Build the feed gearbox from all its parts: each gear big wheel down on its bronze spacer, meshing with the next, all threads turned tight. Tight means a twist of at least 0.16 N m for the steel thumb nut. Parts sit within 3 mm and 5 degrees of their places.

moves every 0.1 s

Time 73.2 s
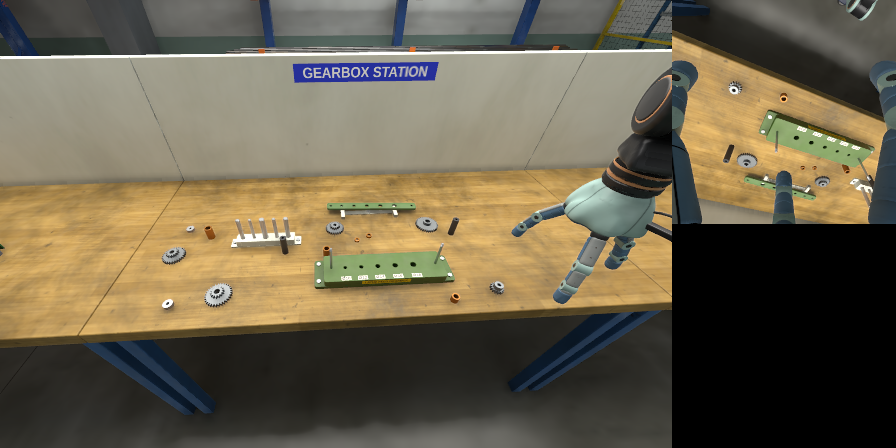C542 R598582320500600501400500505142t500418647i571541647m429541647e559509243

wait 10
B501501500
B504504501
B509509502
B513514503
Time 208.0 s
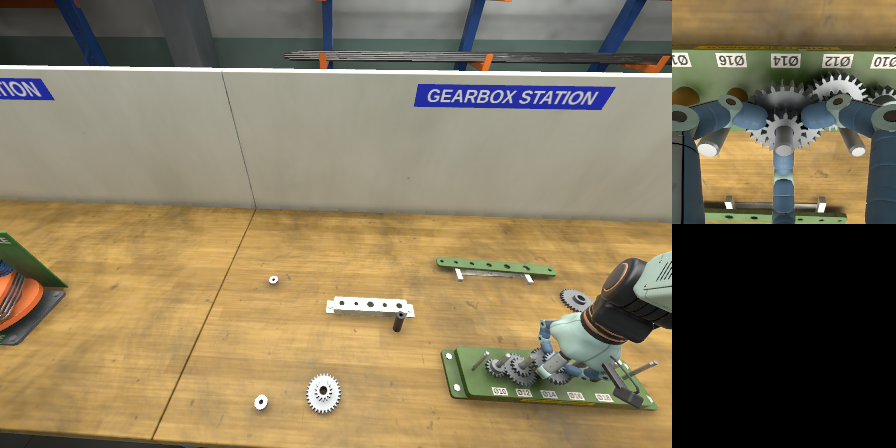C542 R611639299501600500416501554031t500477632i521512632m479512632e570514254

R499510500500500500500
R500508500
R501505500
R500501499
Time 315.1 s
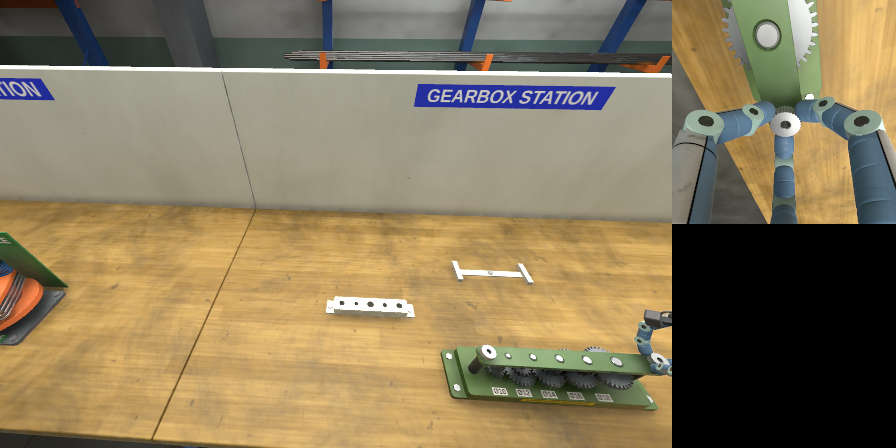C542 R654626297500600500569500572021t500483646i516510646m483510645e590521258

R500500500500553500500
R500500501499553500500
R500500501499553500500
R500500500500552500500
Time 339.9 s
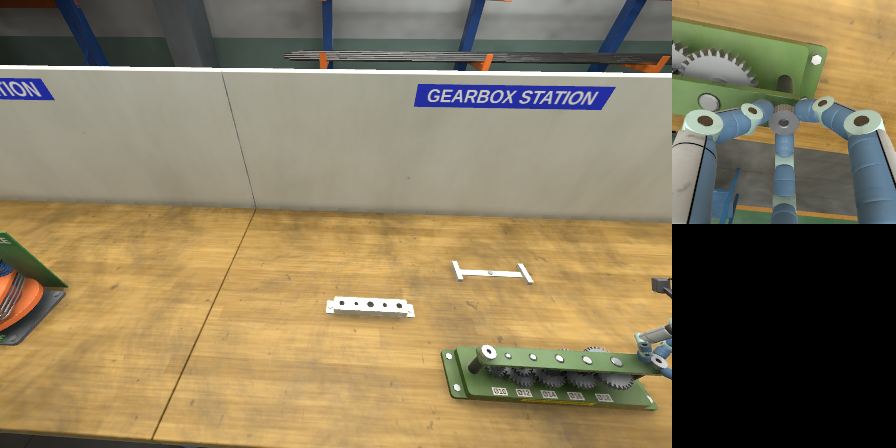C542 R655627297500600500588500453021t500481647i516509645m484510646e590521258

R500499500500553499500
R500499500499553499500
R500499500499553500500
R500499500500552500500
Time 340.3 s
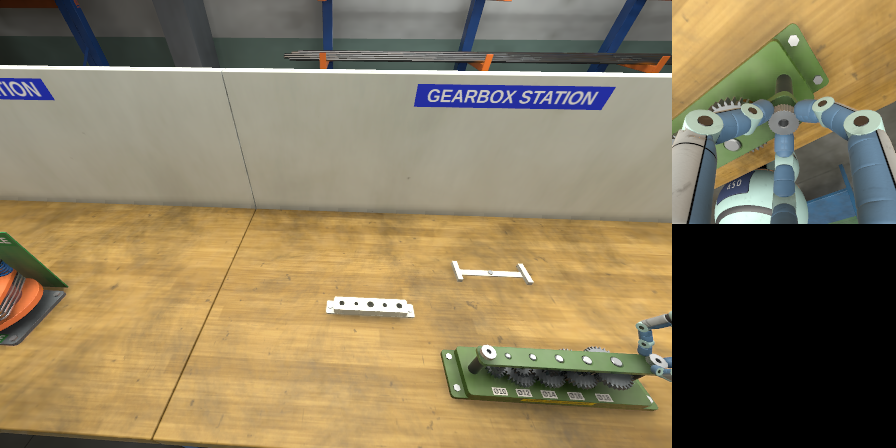C542 R655627297500600500528500404021t500481647i516509645m484510646e590521258

R500499500500552500500
R500499500500553500500
R500499500500553499500
R499499500500553499500
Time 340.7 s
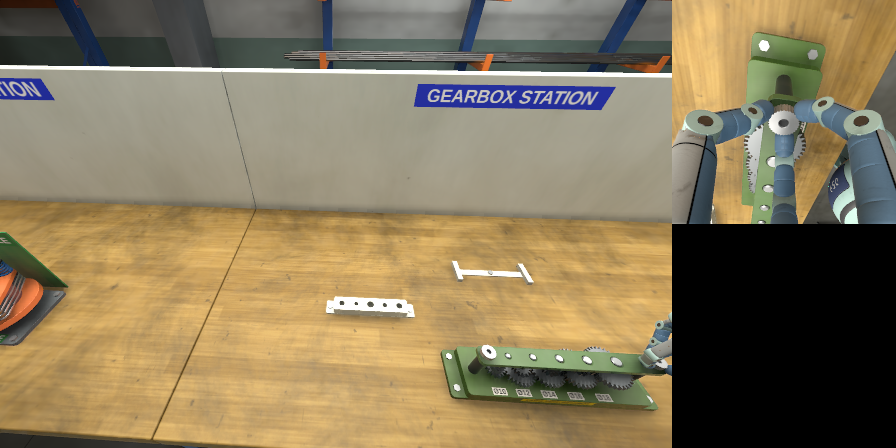C542 R655627297500600500452501412021t500482647i516509645m484510646e590521258

R500499500499549500500t500508496i493497497m508491495
R500499500499531500500t500507497i494499498m505492496
R500499500500512500500
hold
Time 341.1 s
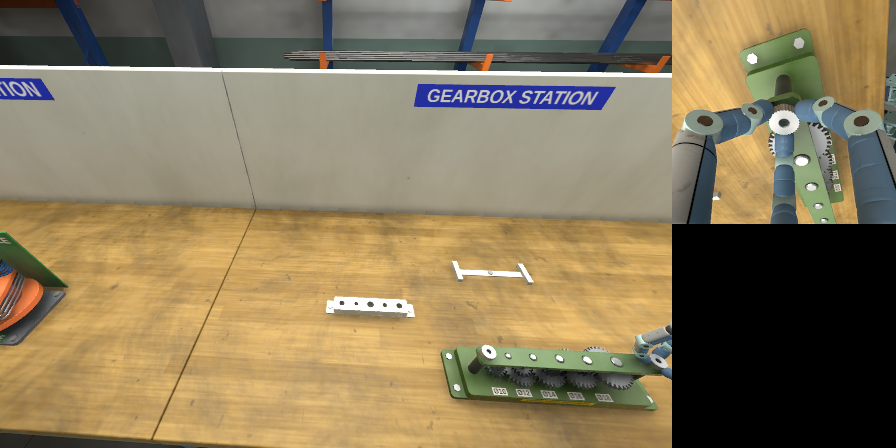C542 R655627297500600500423500436022t500481647i516510646m484510646e590521258

Ri495497497m506492496
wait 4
R499498500
hold
hold
Rt500506498i496498499m505494497
R500499500500499500500t500502499i499499499m502498499
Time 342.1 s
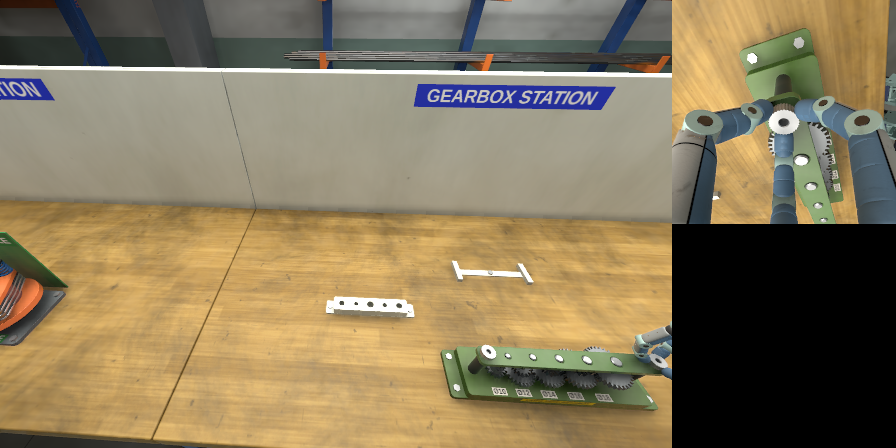C542 R654627297500600500423500436022t500481647i517509646m484509646e590521258

R500499500500497500500t500499500i501501500m499501500
R500499500500492500500t500497500i503502500m497502500
R500499500500476500500t500495500i504502500m495502500
R500499500500460500500
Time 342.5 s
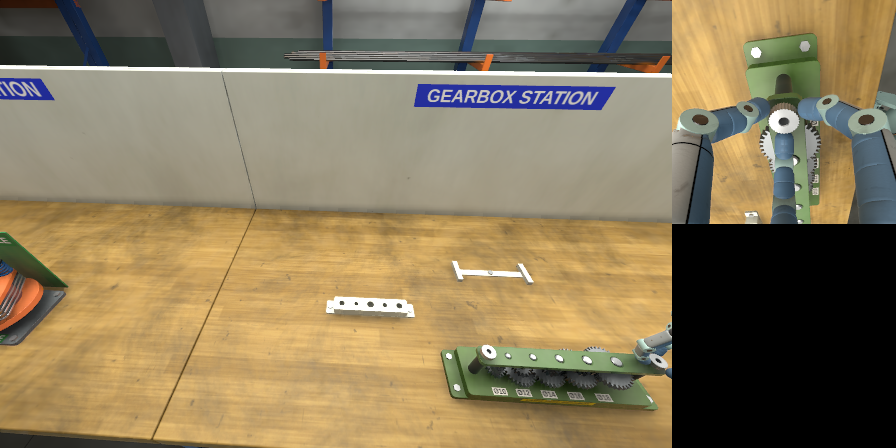C542 R655627297500600500436500423028t500478647i519511646m481511646e590521258

R500500500500453500500t500497500i502501500
R500500500500451500500
R500501500500450500500i501501501m499501500
R500500500500450501500
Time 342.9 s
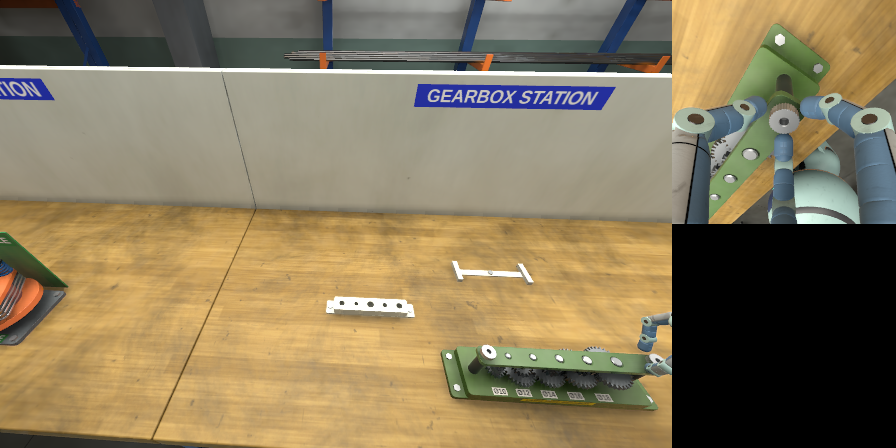C542 R655627297500600500512500401034t500475647i522512646m478512647e590521258

R500500500500451501500
R500500500501451500500
R500500499501450500500
R500500499500450500500
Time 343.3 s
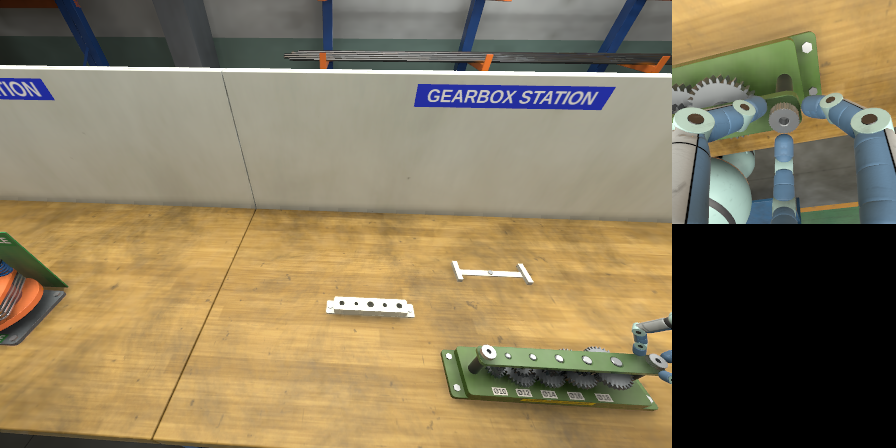C542 R655627297500600500576500435035t500475647i522513647m478513647e590521258

R500500500500451500500
R500500501500451500500
R500500500500451501500
R500500500500451501500
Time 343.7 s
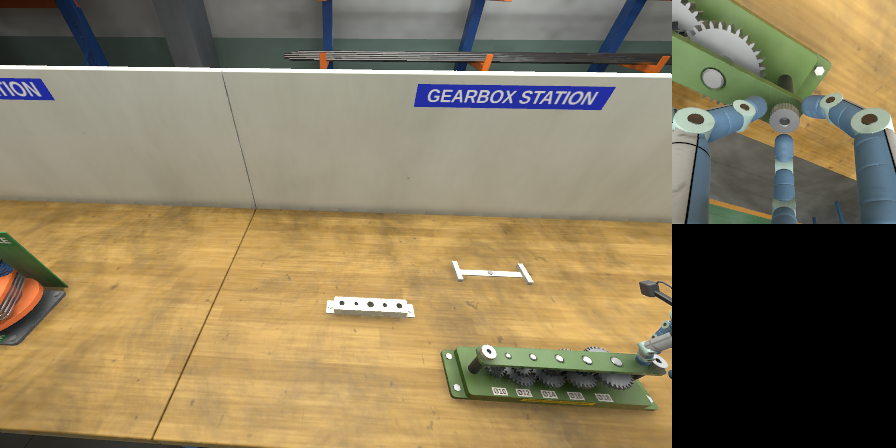C542 R655627297500600500600500503035t500475647i522513647m478513647e590521258

R500500500500451500500
R500500500500453500500
R500500500500471500500
hold
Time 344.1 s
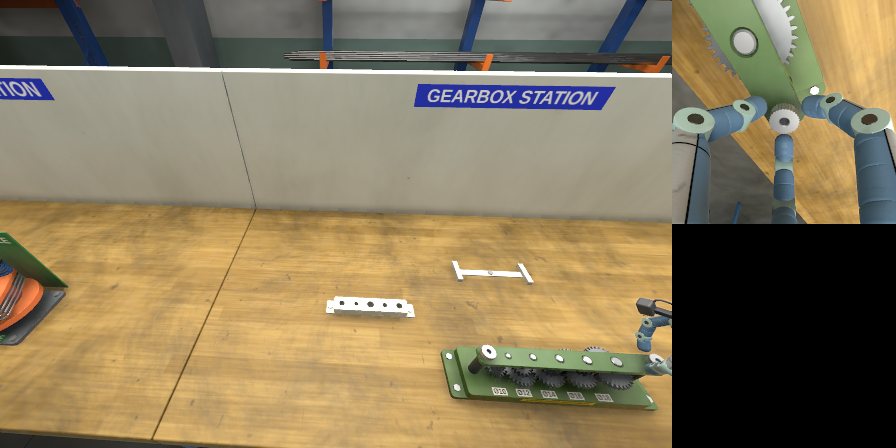C542 R655627297500600500584500554035t500475647i522513647m478513647e590521258

hold
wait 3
R500501500
hold
hold
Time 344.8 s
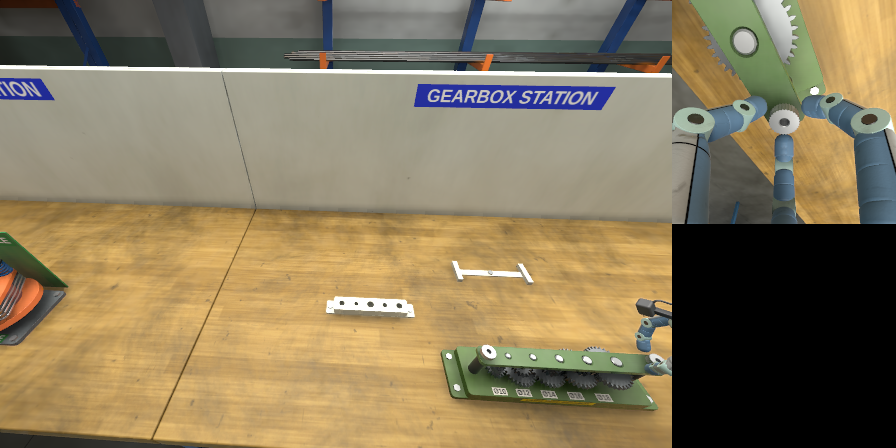C542 R655627297500600500585500553035t500475647i522513647m478513647e590521258

hold
Rt500506500i495497500m504497500
R500500500500501500500
R500500500500503500500t500506500i495497500m505497500
R500500500500508500500t500502499i498499499m501500499
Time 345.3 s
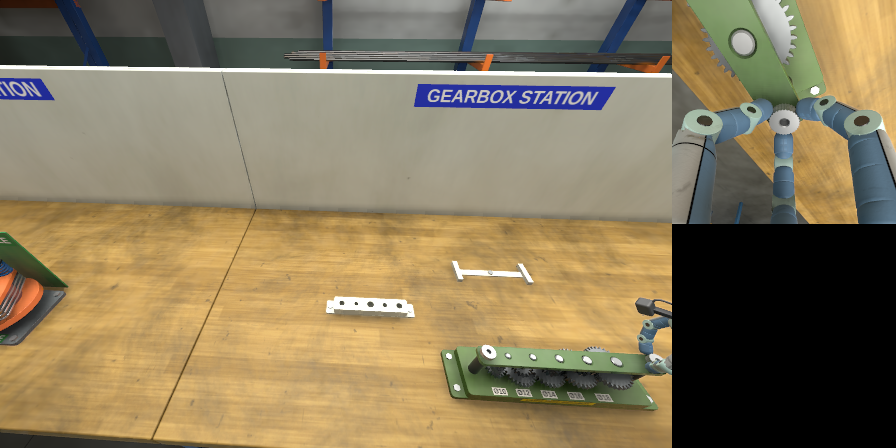C542 R655627297500600500586500550025t500480647i518510647m482510647e590521258

R500500500500524500500t500505498i494497498m505497498
R500500500500541500500t500508497i491495496m509495496
R500500500500549500500t500505498i494498497m505497498
R500500500500550500500t500505498i492499497m504495498
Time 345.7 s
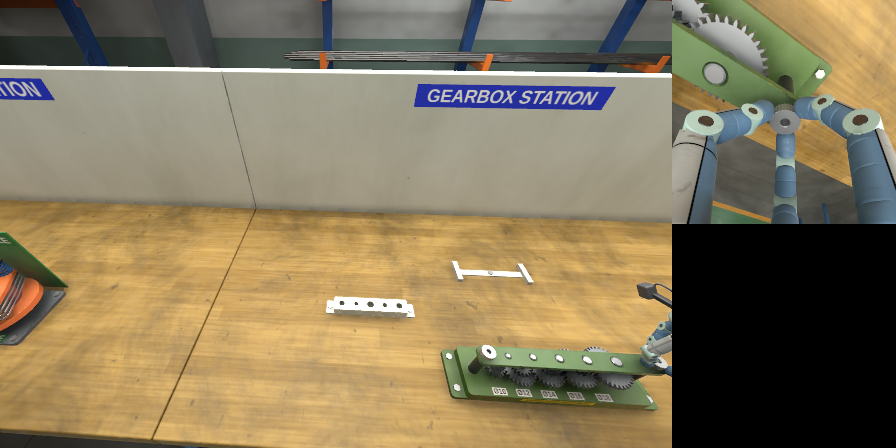C542 R654627297500600500600500493022t500482646i518508646m484511646e590521258

R500500500500550500500t500506497i490499496m505494497
R501499500500550499500
R501499500500550499500m505493497
R500500500500550500500i489499496m506493497
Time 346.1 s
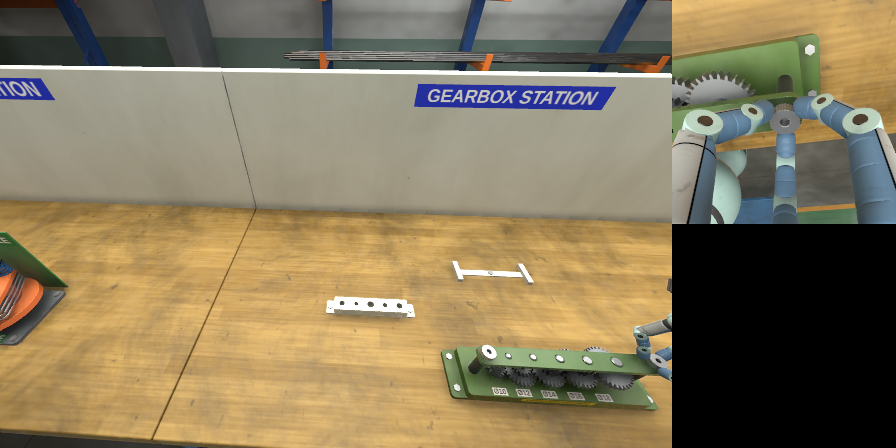C542 R655627297500600500569500427022t500482646i518506646m485511646e590521258

R500500500500550500500t500507497i487500495m506491496
R501499500500547500500t500508496i485501494m506490495
R501499500500530500500t500509496i483502494m506488495
R500499499500511500500i484505495m505486495
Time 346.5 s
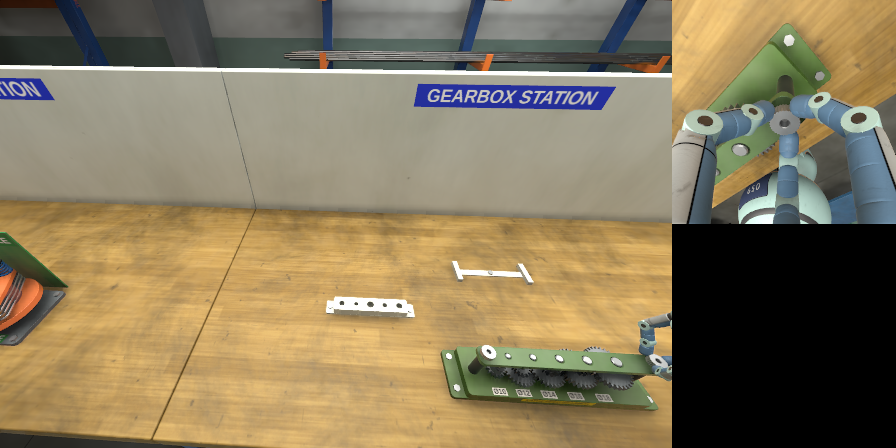C542 R655627297500600501522501402021t500482646i518504645m486513645e590521258

Rm505484494
Ri484506495
Rt500511495i480505493m507482493
Rt501517492i473501488m514478488
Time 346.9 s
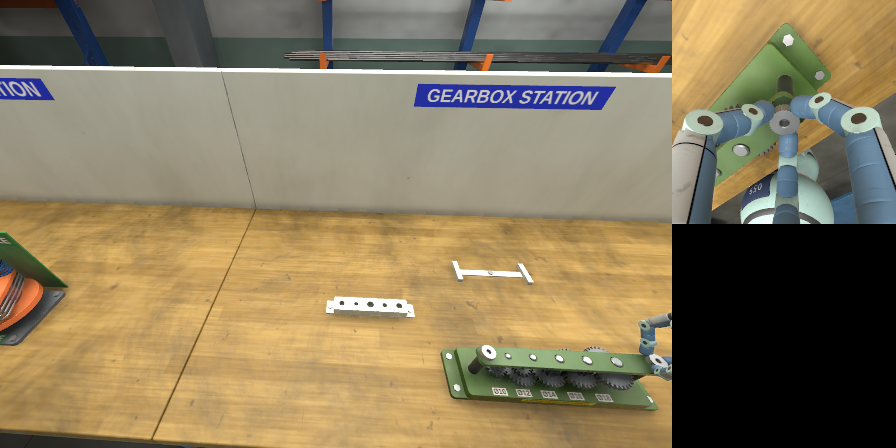C542 R655627297500600501522501402020t500482646i518505646m486513645e590521258

R500499500499503500500t501518491i472500486m515477486
R500499500499518500500t501518491i472501486m515476486
R499499499500533500500t501517491
R499499499500540499500
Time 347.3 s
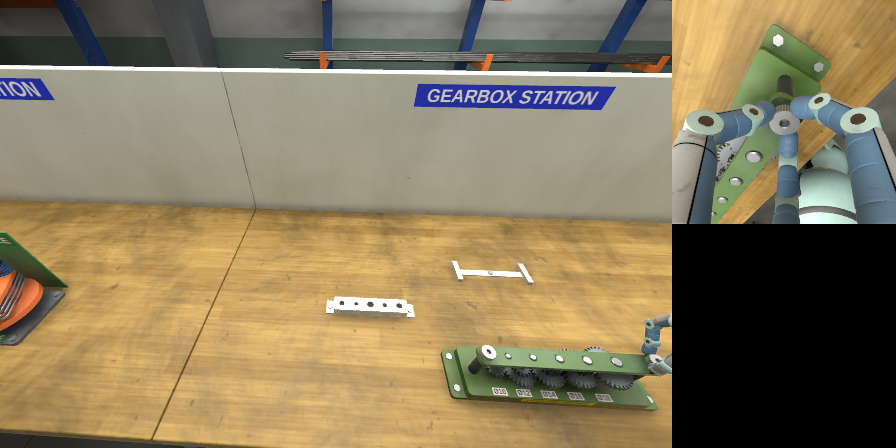C542 R655627297500600500497500400020t500483646i517505645m486513645e590521258

R499499499500538500500t501517491i471502486m514474485
R500499499500525500500
R499499499500511500500t501517491i471506486m514472484
Rt501517491i472508487m513471485
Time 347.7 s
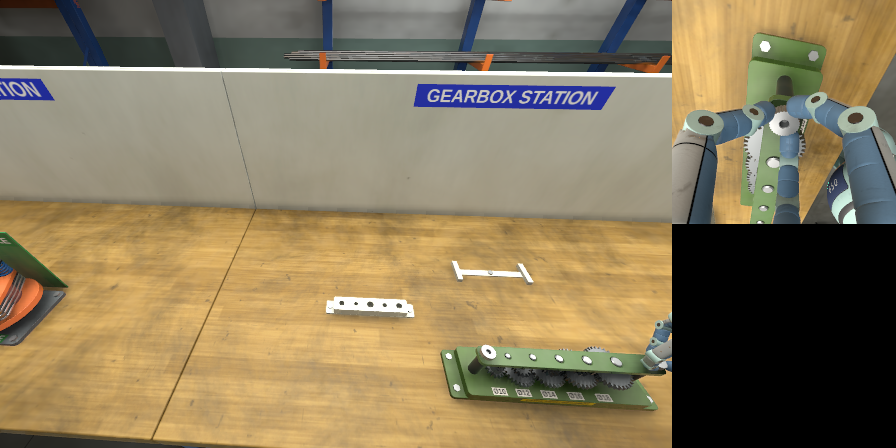C542 R655627297500600501462501408019t500483646i517502645m487514645e590521258

hold
Rt501513494i478504491m512479489
Rt500505498i494500498m504494497
Rt500499500i501501500m499500500
Rt500497500i502503500m496501500
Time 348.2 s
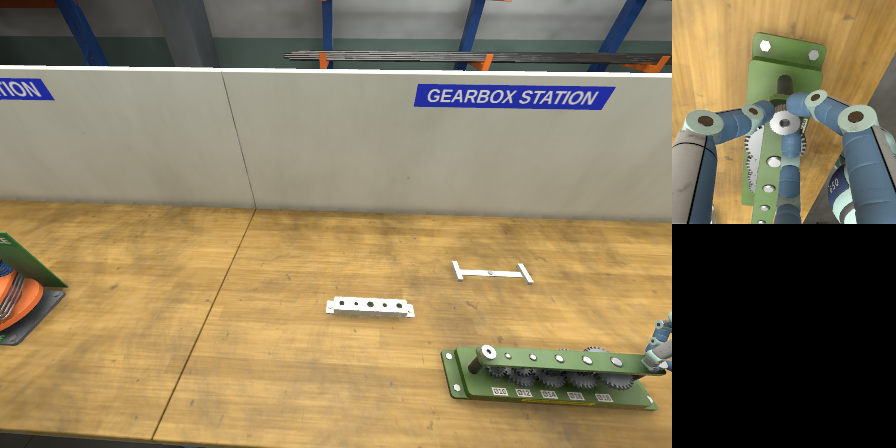C542 R655627297500600501461501408022t500482646i519500645m488515645e590521258

Rt500495500i503504500m494501501
Rt500488500i509510501m487503501
R500500500i509514501m490501501
Rt500493500i505510501m493500501
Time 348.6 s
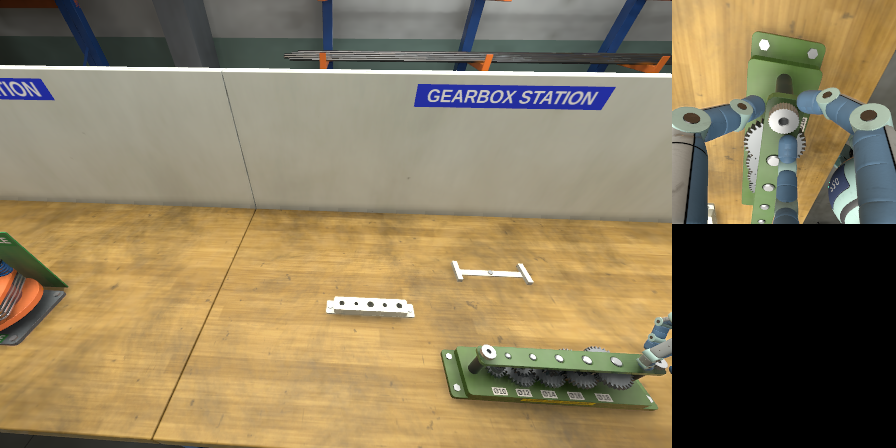C542 R655627297500600500461500408041t500471646i526509646m477517646e590521258

Ri501505500m497499500
hold
R500499500i499501500m499499500
R500495500
R500489500
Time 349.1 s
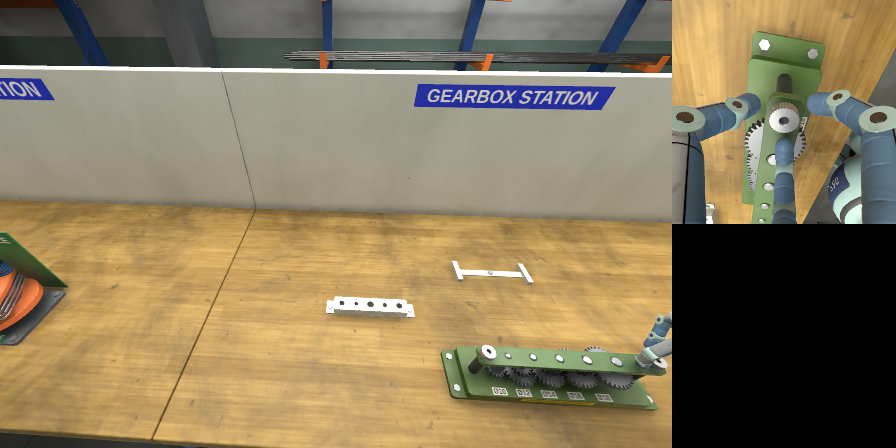C542 R655626297500600500461500408045t500469646i527515646m474515646e590521258

R500479500
R500469499
R500461495
R499457490
